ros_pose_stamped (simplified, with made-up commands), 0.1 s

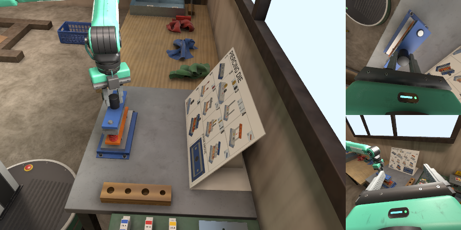R 451 -312 412, 77 62 -15, 63 -77 11, 110. L 558 60 160, 0 0 -100, 86 51 0, 31. Camera 785 -515 671, -4 72 -69, 99 11 5
right_pose: {position: {x: 0.4507, y: -0.3116, z: 0.4116}, orientation: {x: -0.700, y: -0.291, z: -0.626, w: 0.181}}
right_gripper: {position: 0.1100}
left_pose: {position: {x: 0.5582, y: 0.0602, z: 0.1596}, orientation: {x: -0.493, y: -0.870, z: 0.001, w: 0.001}}
left_gripper: {position: 0.0315}

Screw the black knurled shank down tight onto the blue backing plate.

right_pose: {position: {x: 0.4506, y: -0.3117, z: 0.4115}, orientation: {x: -0.700, y: -0.291, z: -0.627, w: 0.181}}
left_pose: {position: {x: 0.5585, y: 0.0598, z: 0.1607}, orientation: {x: -0.493, y: -0.870, z: 0.001, w: 0.001}}
left_gripper: {position: 0.0415}
